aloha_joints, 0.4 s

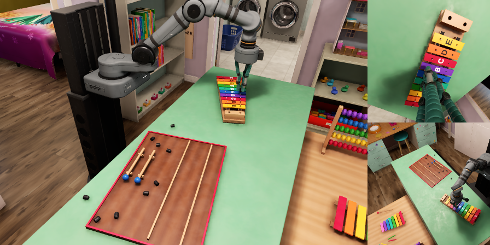R joints -21 -1 40 69 -24 83 6, 621 224 84, 1 1 -100, -15 -99 -1, 12. Torso joints 700. Base. Camera 877 -885 665, -36 73 -58, 89 46 2
[-0.365, -0.017, 0.705, 1.203, -0.413, 1.452, 0.113, 0.09, 0.700, 0.000, 0.000, 0.000]

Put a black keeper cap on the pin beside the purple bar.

[-0.367, -0.016, 0.725, 1.207, -0.415, 1.431, 0.126, 0.05, 0.700, 0.000, 0.000, 0.000]
